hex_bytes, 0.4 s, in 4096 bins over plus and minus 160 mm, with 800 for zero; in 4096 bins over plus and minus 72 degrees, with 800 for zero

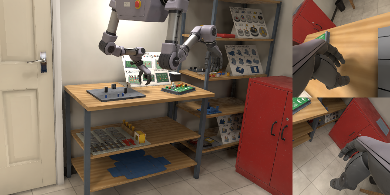R 402 281 1735, -11 98 -18, 69 21 69, 60, tips 15 9 125, 24 84 126, 5 84 125, -14 85 122, -36 84 110. L 9 497 2168, -9 99 9, -94 -11 31, 33, tips 15 -23 125, 23 -71 125, 5 -71 125, -11 -40 66, -27 -38 59. Base. Camera 564, 2 27 96, 100 -6 0

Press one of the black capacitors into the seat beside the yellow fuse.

8008008008008008005F6800800800800800800800800800800800800800800800D44A8170886B7FAAC5A7D800800800800800800800800800800800800800800800800800800
